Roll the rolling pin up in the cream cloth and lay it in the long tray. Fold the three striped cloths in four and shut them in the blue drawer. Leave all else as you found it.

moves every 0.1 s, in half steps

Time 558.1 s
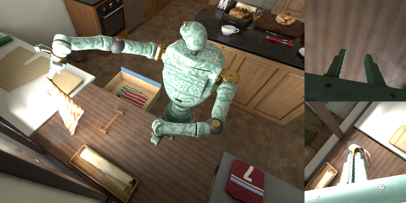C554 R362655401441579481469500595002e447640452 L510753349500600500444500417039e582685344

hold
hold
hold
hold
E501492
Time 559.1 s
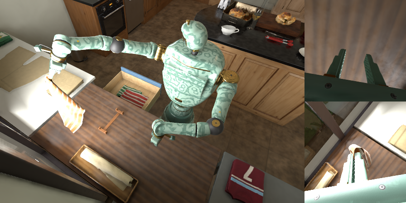C554 R362655400441579481469500595002e448640452 L510752349500600500444500417039e582685344

hold
hold
hold
hold
hold
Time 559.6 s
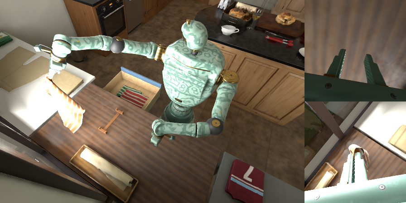C554 R362655400441579481469500595002e448640452 L510752349500600500444500417039e582685344

hold
hold
hold
hold
hold
hold
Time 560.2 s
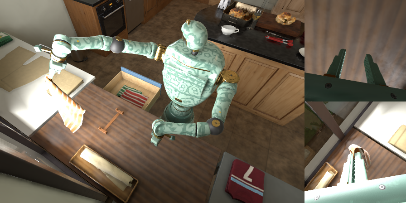C554 R362655400441579481469500595002e448640452 L510752349500600500444500417039e582685344

R510494512
R520488525500500498500
R532484539
R538482544501500496500
R542482545501500496500
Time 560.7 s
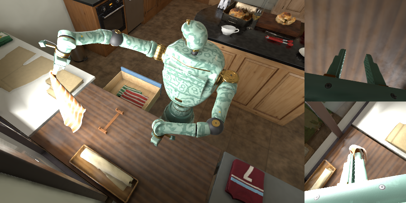C554 R368653407442579481469500595002e444637468 L510752349500600500444500417039e582685344

R540482542501500496500
R531486533501500496500
R521492523
R510496512
hold
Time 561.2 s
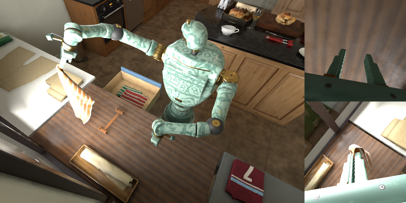C554 R375650415444581481469500595002e444636479 L510752349500600500444500417039e582685344

R502498500
hold
hold
hold
R502492502 L502500500
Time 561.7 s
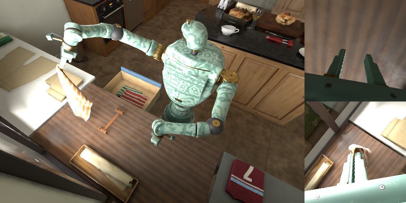C554 R375650415444581481469500595002e444636479 L510752349500600500444500417039e582685344

R502486502e500494498 Le499498506
R502478502e500486498 Le499494510
R502474502e502478498 L500500502e496490512
R502470502e502474498 Le496490514
R502466500e504470499 Le496486516
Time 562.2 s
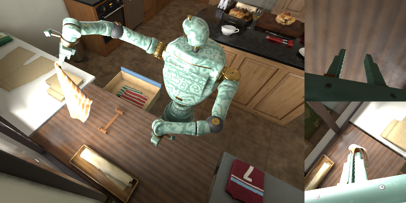C554 R375644415444581481469500595002e444631478 L510753349500600500444500417039e582683347

R502462500e505464497 Le497484518
R502460502e505462497 Le495484519
R502456500e505458497 L502500500e495482521
R502458500e505458495 Le495482521
R500458500e507458495 L502500500e495482521
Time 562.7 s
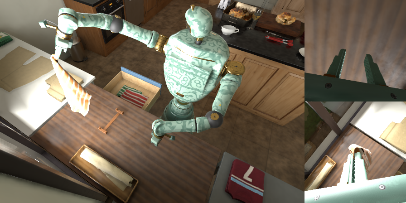C554 R375633415444581481469500595002e446621477 L510753349500600500444500417039e581678352

R500460500e505460495 Le493482521
R500462500e505464497 Le493482521
R502464500e505466497 L502498500500500500500e493484519
R502468500e505470497 Le493486517
R502474500e503476496 Le494490513
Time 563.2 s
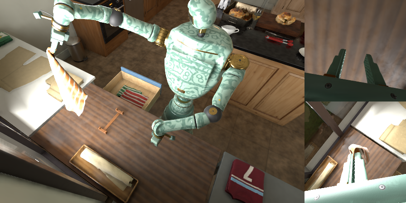C554 R375624415444581481469500595002e447611476 L510753349500600500444500417039e579674357

R500480500e503482496 Le496492512
R500488500e500490498
hold
hold
hold
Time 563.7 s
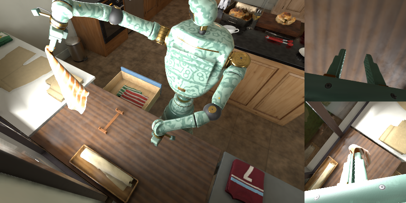C554 R375621415444581482469500595002e447609475 L510753349500600500444500417039e578673359

hold
hold
hold
hold
hold
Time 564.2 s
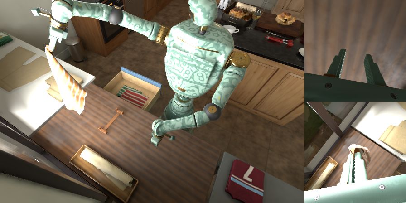C554 R375621415444581481469500595002e447609475 L510753349500600500444500417039e578673359

hold
hold
hold
hold
hold
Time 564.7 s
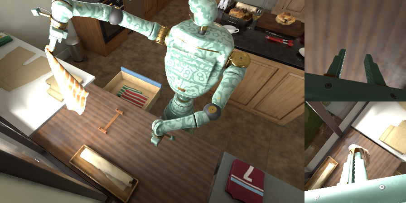C554 R375621415444581481469500595002e447609475 L510753349500600500444500417039e578673359

hold
hold
hold
hold
hold
